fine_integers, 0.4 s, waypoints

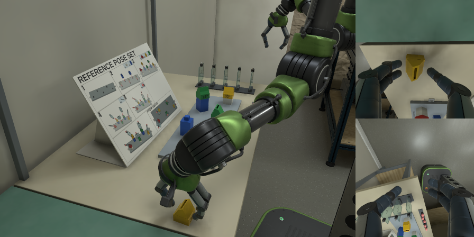R 397 -412 181, -4 9 -99, -99 -10 3, 54, tips 0 -36 145, 12 35 146, -12 35 146. L 243 601 39, 3 -21 -98, 99 15 0, 51, tips 0 34 145, 12 -34 146, -12 -34 147. Base. Camera -48 1041 550, 51 -72 -47, -82 -57 0
39672,-41155,18149,-22976,20774,1483,5392,0,-3624,14505,1152,3481,14640,-1151,3475,14644,24263,60087,3865,19351,22591,-2133,5108,0,3393,14509,1152,-3417,14642,-1151,-3433,14657,0,0,0

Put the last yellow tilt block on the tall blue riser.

39670,-41133,18163,-22974,20773,1483,5462,0,-3650,14507,1152,3548,14644,-1152,3543,14648,24271,60080,2005,19352,22608,-2042,4853,0,3141,14537,1152,-3078,14668,-1151,-3069,14683,1,-11,-2
